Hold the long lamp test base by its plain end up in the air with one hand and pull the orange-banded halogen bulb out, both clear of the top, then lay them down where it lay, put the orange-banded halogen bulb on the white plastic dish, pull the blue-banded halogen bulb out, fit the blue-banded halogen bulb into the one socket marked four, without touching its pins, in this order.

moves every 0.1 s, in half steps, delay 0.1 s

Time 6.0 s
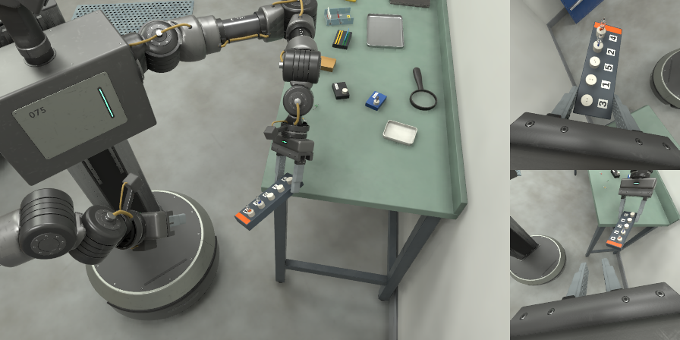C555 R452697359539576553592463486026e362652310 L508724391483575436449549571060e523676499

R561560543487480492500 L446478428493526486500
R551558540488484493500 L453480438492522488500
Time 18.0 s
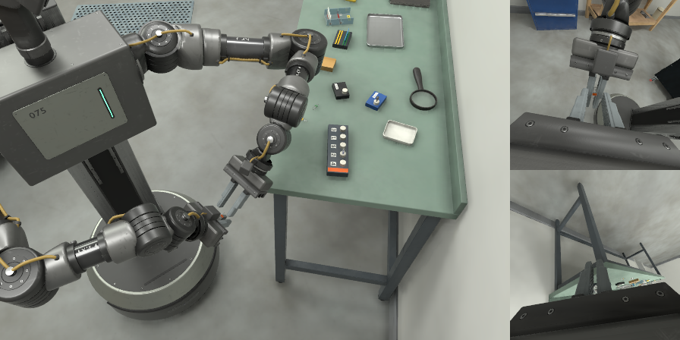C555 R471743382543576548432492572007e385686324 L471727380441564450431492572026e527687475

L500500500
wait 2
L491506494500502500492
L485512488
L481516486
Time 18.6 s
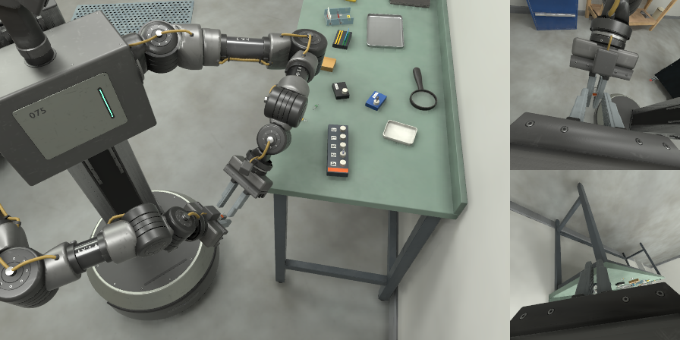C555 R471742382543576548432492572007e385686324 L470728380441564451431492572024e527688474

L484516487
L489512491
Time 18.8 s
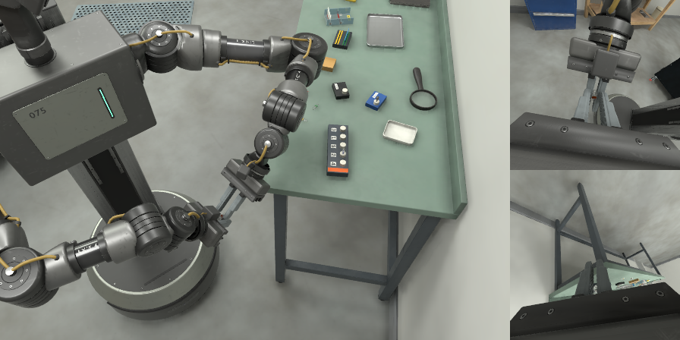C555 R471743382543576548432492572007e385686324 L469729378441564451431492572018e526689473

L493508493
hold
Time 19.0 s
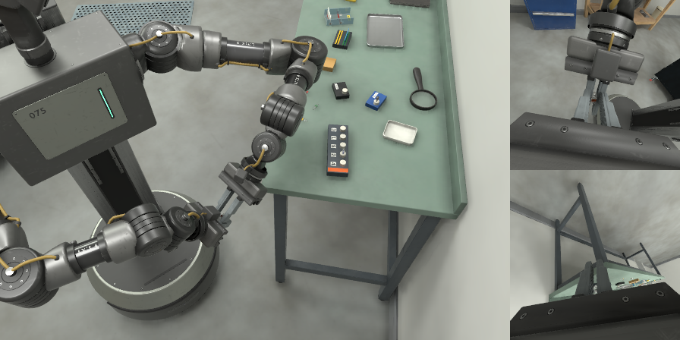C555 R471743382543576548432492572007e385686324 L468731377441564451431492572018e526690471

hold
L498500501500500500482
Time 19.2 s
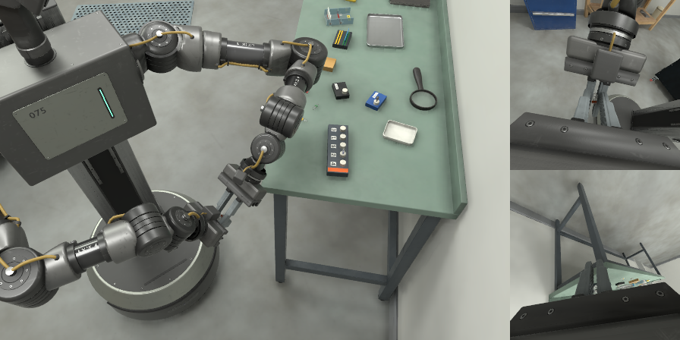C555 R471743382543576548432492572007e385686324 L467731377441564451431492572018e526690471

hold
hold
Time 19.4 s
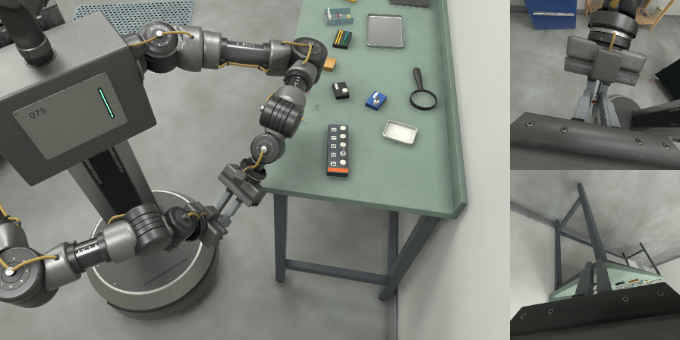C555 R471743382543576548431492572007e385686324 L467731377441564451431492572016e526690471

hold
R500498500500500500513
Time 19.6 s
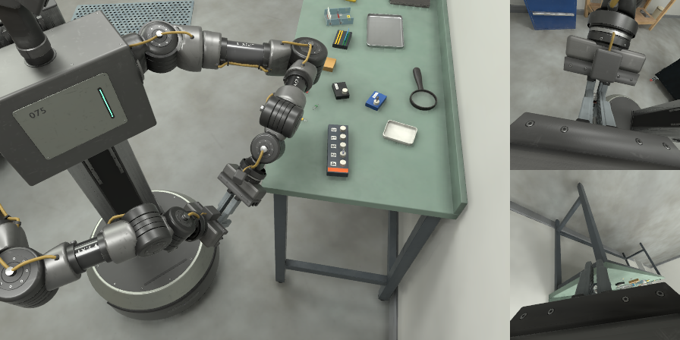C555 R471743382543576548431492572007e385686324 L467731377441564451431492572008e526690471

hold
hold
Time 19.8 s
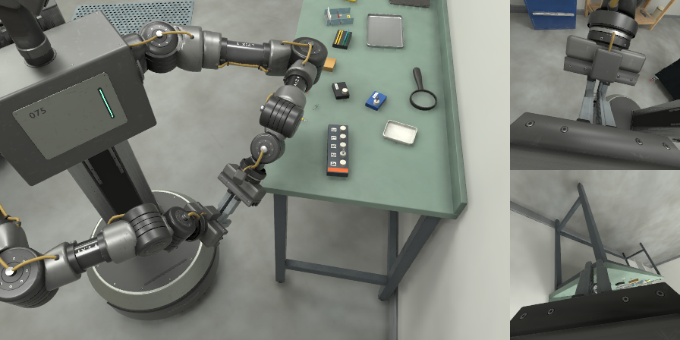C555 R471743382543576548431492572007e385686324 L467731377441564451431492572007e526690471

hold
L503498501
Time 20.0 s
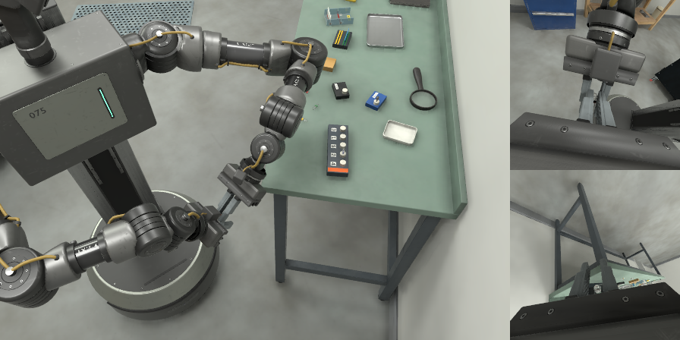C555 R471742382543576548431492572020e385686324 L467731377441564451431492572007e526690471

L513488508
L527478522500498500500
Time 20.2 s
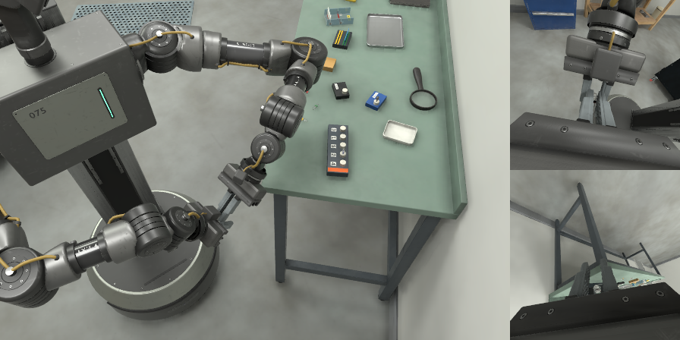C555 R471742382543576549431492572020e385686324 L468731378441564451431492572007e526689472

L547484541499488498500
R497498499 L564496555497476499500
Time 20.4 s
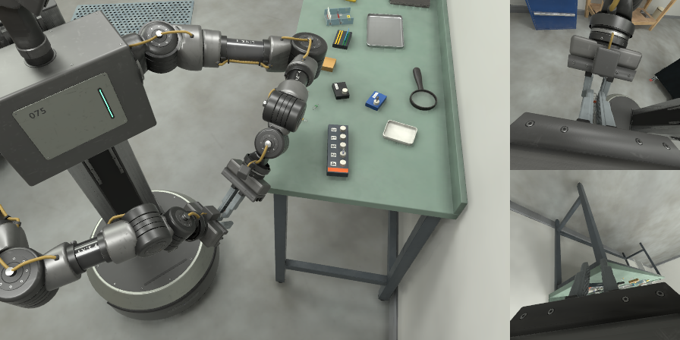C555 R471742382543576549431492572020e385686324 L472729381443564449429493570007e526687478

R490484492 L574508566494468499500
R481468479 L580516571494466499500
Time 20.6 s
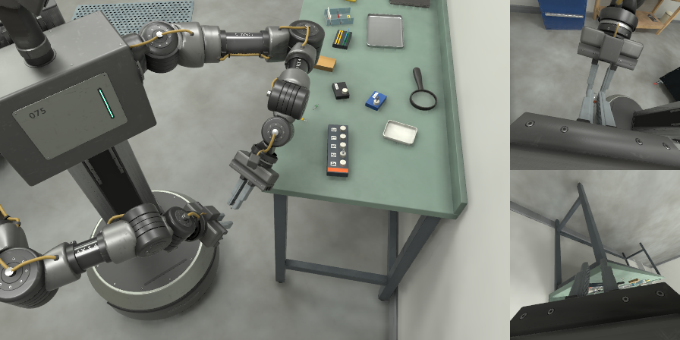C555 R471742382543576549431492572020e385686324 L478729386447564444424493564007e526686483

R470450467 L580518571494464499500
R465440459 L583518569496462498500
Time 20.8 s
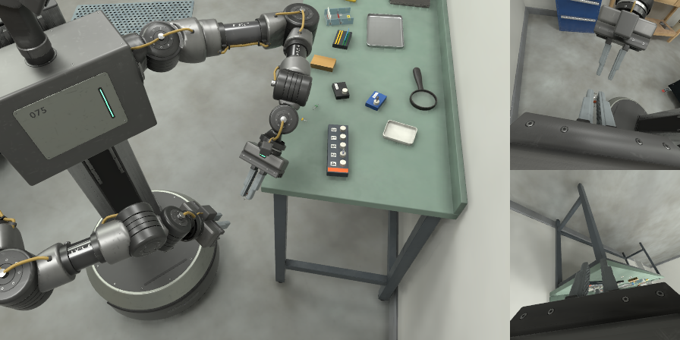C555 R469738379543576548432492573020e383684322 L486731393455563437417495555007e523682497

R464432457 L583516569496462498500
R463436460 L583516572494464499500
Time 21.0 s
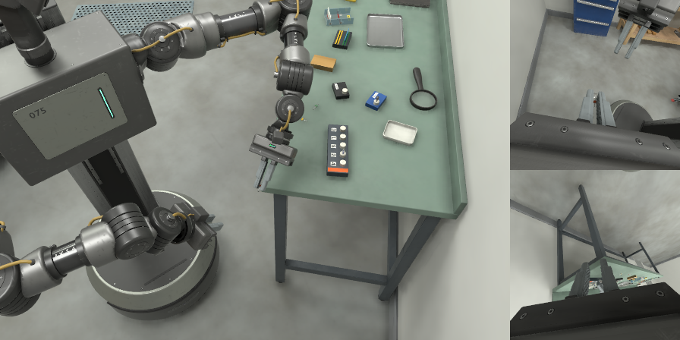C555 R465732375543576548432493573020e379681319 L494732400464562430410496543007e519676508

R470446467 L583518572494464499500
R479462476 L583518572493464497500e459452557
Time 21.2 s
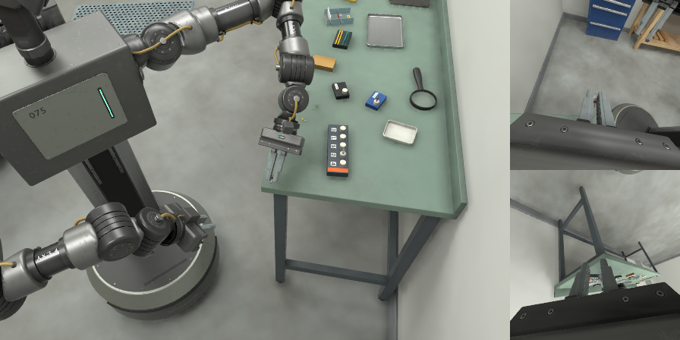C555 R461724370543576548432493573020e373675315 L505735409476560424404497529007e513666519

R488480486e487480492 L579518570495464496500e462462548
L578518568494466499500e469466536
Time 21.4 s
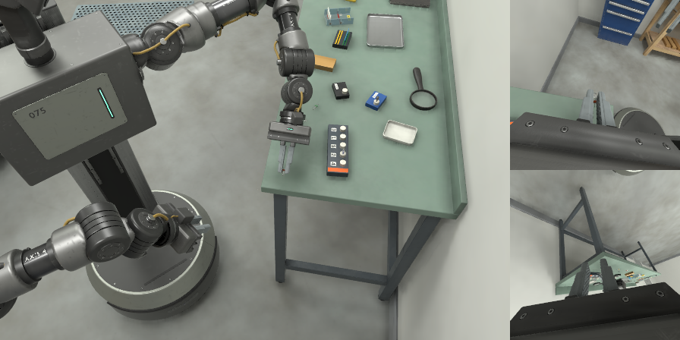C555 R459722368543576548432492573020e372673314 L513736416486559420401499517007e509662524

L574522566496468501500e476470526
L572522563496468498500
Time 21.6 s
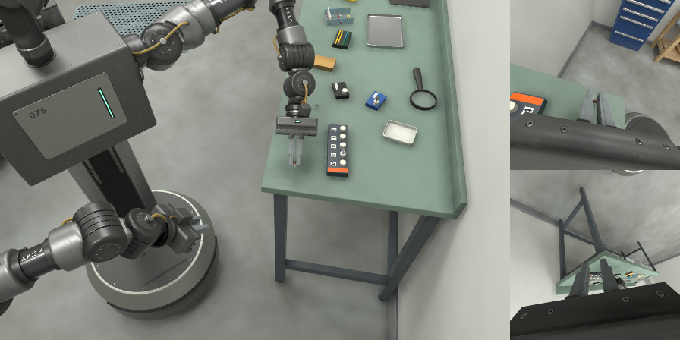C555 R459721368543576548431492572020e372673314 L521738423495558418400499506007e506659527

L568522560496470498500
L560524553496474498500
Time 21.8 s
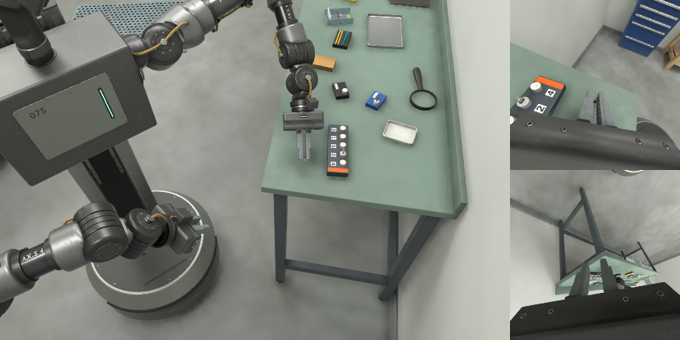C555 R459721368543576548431492572020e372673314 L528741429504557418400500495007e505657529

L544534540497480499500
L526542524499488498500
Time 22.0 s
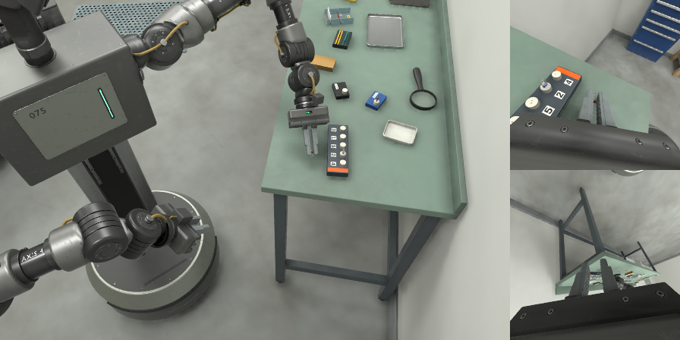C555 R459721368543576548431492572020e372673314 L533744434510556417401500487007e505658529

R500500500 L511538509500494500500
L504526502500498500514
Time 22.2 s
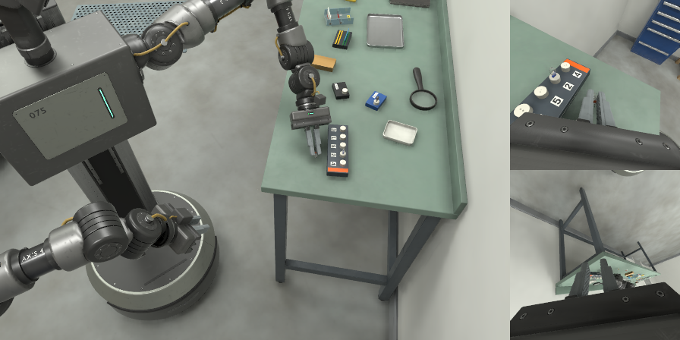C555 R459722368543576548431492572020e372673314 L534748435513555418401500485007e506660528

hold
hold
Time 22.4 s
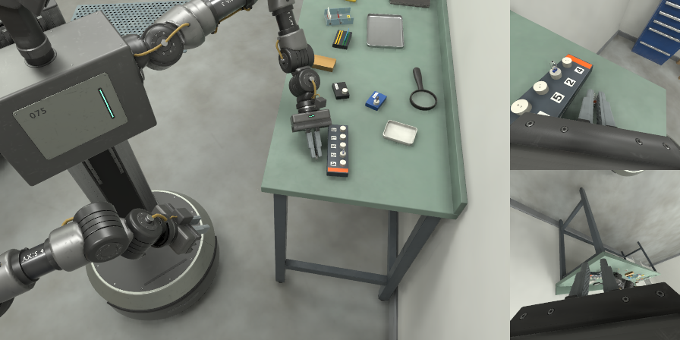C555 R459722368543576548431492572020e372673314 L534749435513555418401500485008e506661527

hold
L500498500502500499510
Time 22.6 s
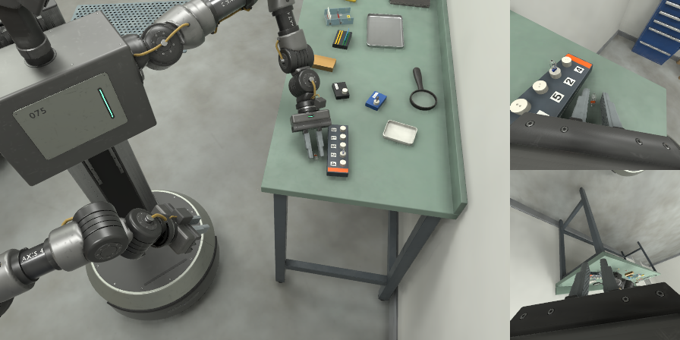C555 R459721368543576548431492572020e372673314 L534749435513555418401500485021e507661527

L500482500506500501500
L500464500511500502500
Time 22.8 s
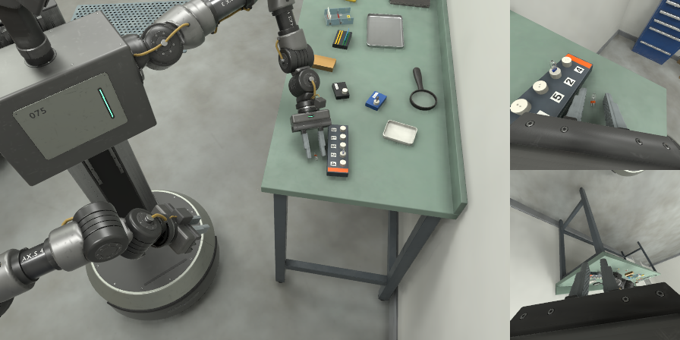C555 R459722368543576548431492572020e372673314 L534748435512557419401500485031e506660528

L498454501516500502500
L498460501516500502500
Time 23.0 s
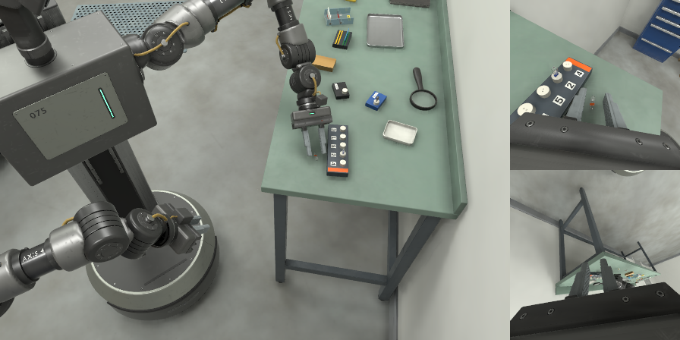C555 R459722369543576548431492572020e372673314 L534745435512560421401500485031e505658528

L498474501
L500488500
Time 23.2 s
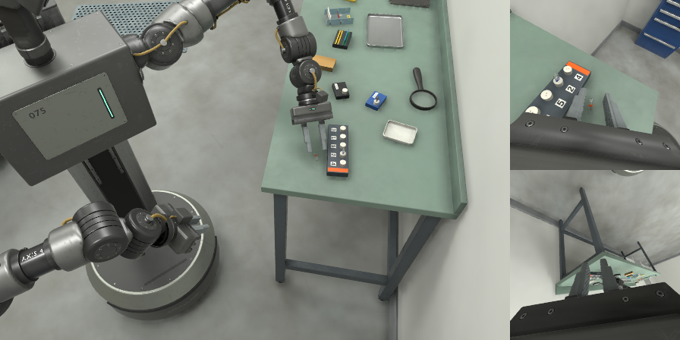C555 R459721368543576548431492572020e372673314 L534741435512564424401500485031e503654530

hold
hold
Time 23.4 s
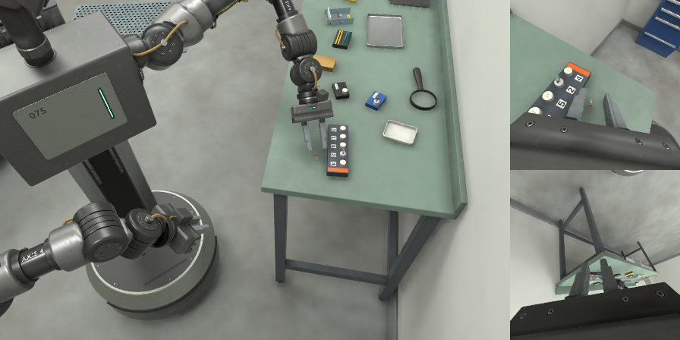C555 R459722368543576548431492572020e372673314 L534740435512564424401500485031e503654530

hold
L499514496500502500488
L503528493500504500500
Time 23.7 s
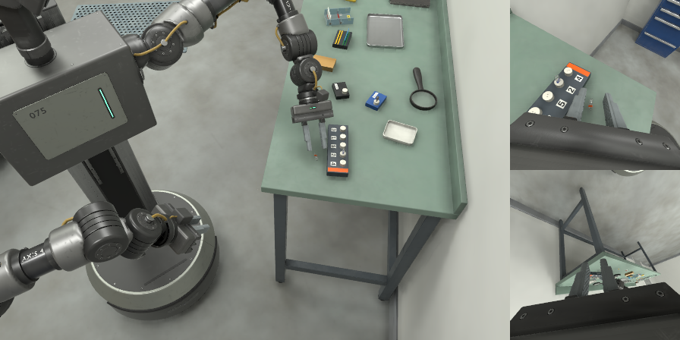C555 R459721368543576548431492572020e372673314 L534740435512564424401500485031e503654530

L502538492500506500500
L503538493500506500500
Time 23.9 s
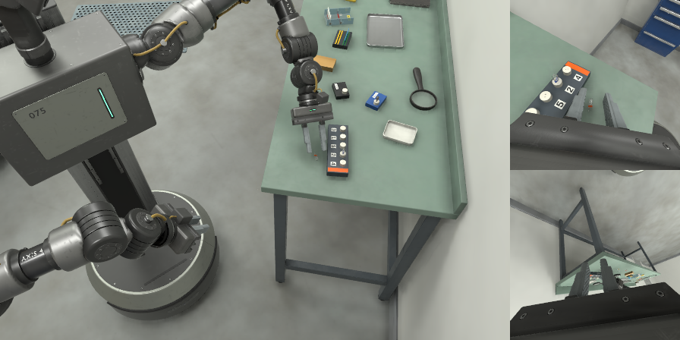C555 R459721368543576548431492572020e372673314 L535744435510564424401500486023e505657528

L501530494
L502518499
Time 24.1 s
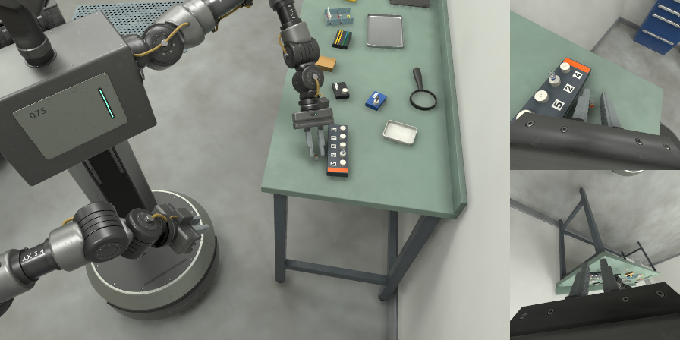C555 R459722368543576548431492572020e372673314 L535747434509564423401500488019e506658527

L498508501
hold
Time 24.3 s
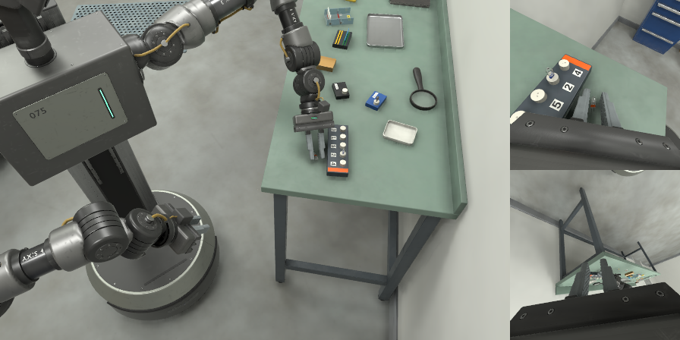C555 R459721368543576548431492572020e372673314 L535749434509564423401500489019e507660526

hold
L500500500500502500480
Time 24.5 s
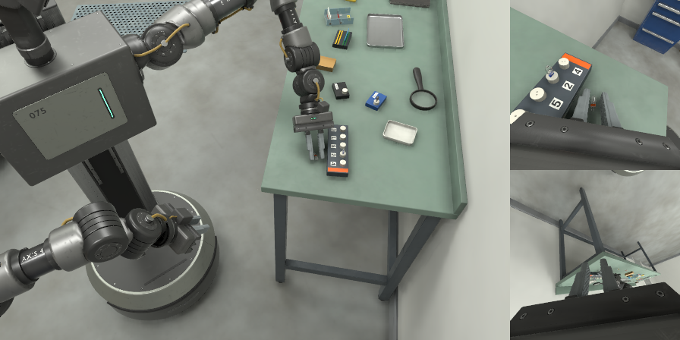C555 R459721368543576548431492572020e372673314 L535750434509564423401500489019e507660526

hold
hold
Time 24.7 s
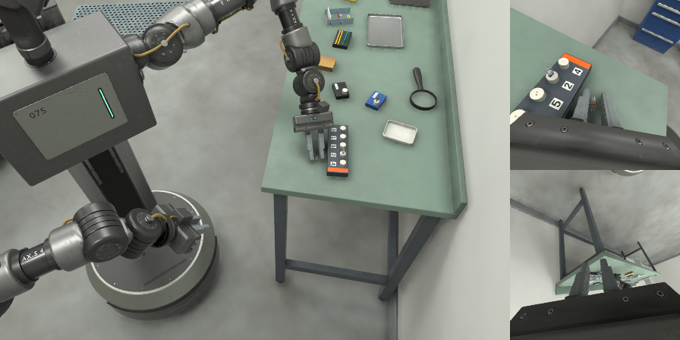C555 R459721368543576548431492572020e372673314 L535750434508564423401500489019e507660526

hold
hold
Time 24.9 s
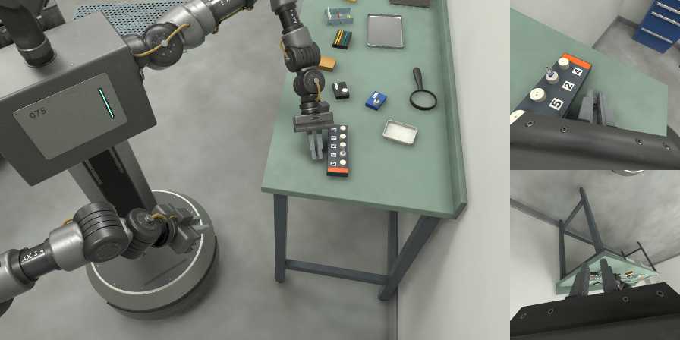C555 R459721368543576548431492572020e372673314 L535750434508564423401500490007e507660526

hold
L500496500
L500476500
L504456499500498500500
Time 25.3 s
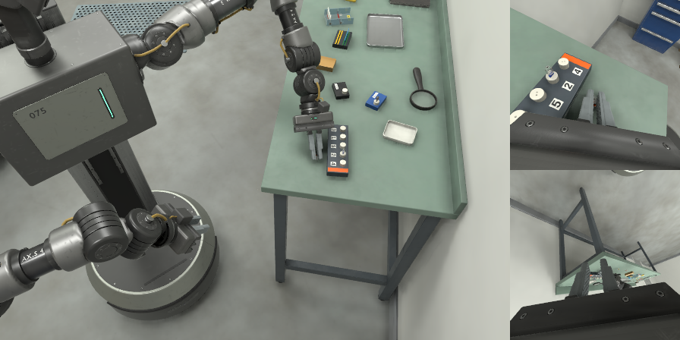C555 R459722368543576548431492572020e372673314 L535749434508564423401500490007e507660526

L527444508500490500500e477478523
L555446516500480500500
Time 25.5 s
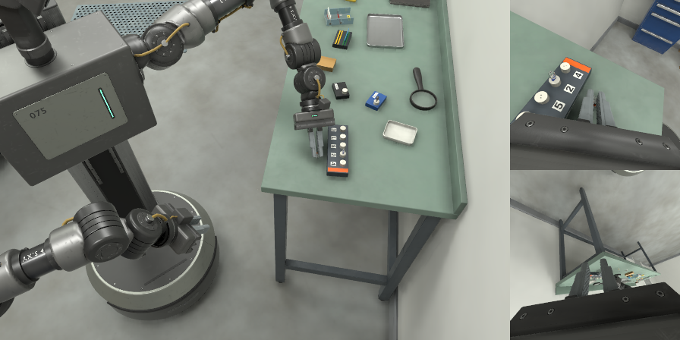C555 R459722368543576548431492572020e372673314 L536744434509564424401500488007e505656529

L587466525500470500500
L606488532500464500500
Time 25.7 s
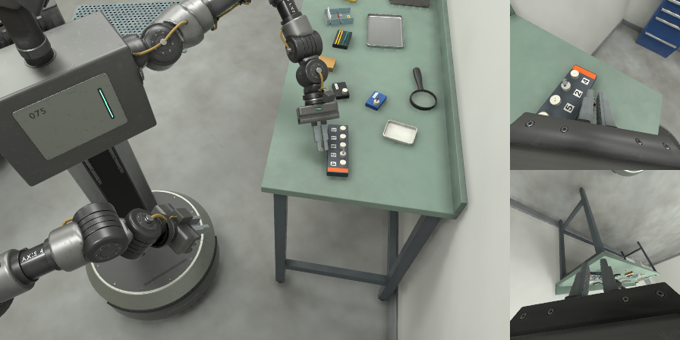C555 R459721368543576548431492572020e372673314 L540740435513564424401500483007e503656530

L616500535500462500500
L618500535502460499500
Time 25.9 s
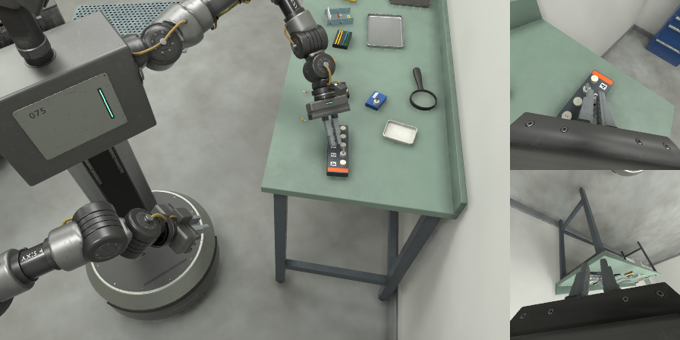C555 R459721368543576548431492572020e372673314 L550738438522564426404499471007e503656530

L613498534502460499500
L611500536502460499500
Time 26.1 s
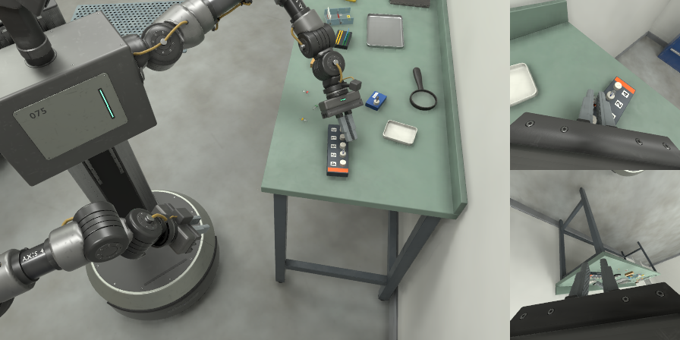C555 R459721368543576548431492572020e372673314 L565738443534564431410500455007e505658528

L611500536499462498500
L609504535499462498500
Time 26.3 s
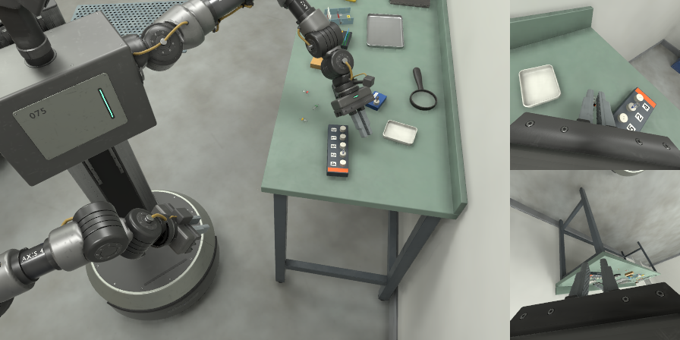C555 R459721368543576548431492572020e372673314 L574738446541564435416500446007e506659527

L602508532502464499500
L591510530502468499500
